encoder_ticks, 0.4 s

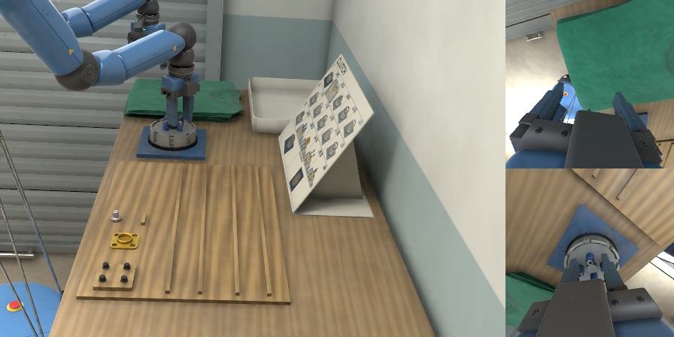R joints -26 28 72 0 -100 92, 548 14 90, 0 0 -100, -91 -41 0, 44. L joints 16 24 86 0 -111 30, 553 352 137, 0 0 -100, 72 -70 0, 94. Torso joints 735. Base. Camera 43 -1519 777, 38 80 -46, 91 -40 7
1751,2364,2868,2049,912,3093,44,2230,2323,3030,2046,790,2388,94,735,0,0,2048

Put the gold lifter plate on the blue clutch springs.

1805,2255,3069,2049,820,2962,44,2230,2323,3030,2046,790,2388,94,735,0,0,2048
